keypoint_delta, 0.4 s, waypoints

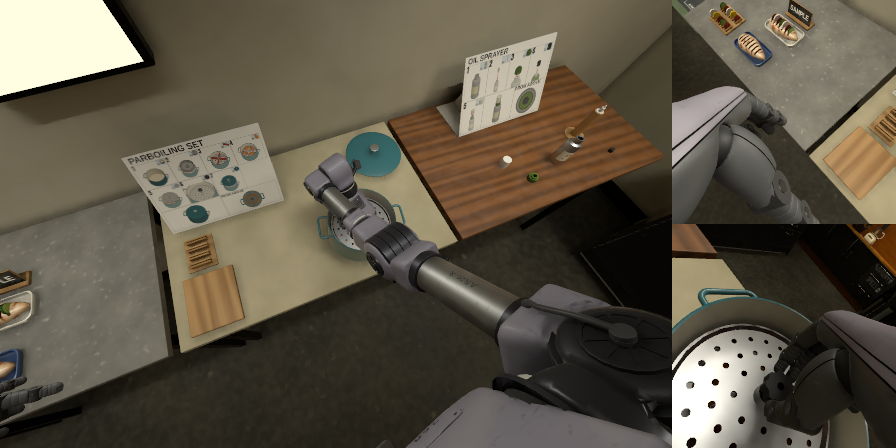R 87 819 382, 1 100 0, 72 0 -69, 28, tips 15 24 124, 22 68 125, 5 67 125, -12 42 56, -28 39 52. L -468 487 -63, 40 86 32, 90 -44 6, 96, tips 15 12 123, 26 -105 124, 5 -106 125, -16 -106 122, -40 -102 103. Base. Head -35 66. Camera 933, 0 91 41, 100 0 0

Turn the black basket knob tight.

R499498500496499503504499498t500499500i500501500m500501500r500500500l500500500 L500500500t500500500i500500500m500500500
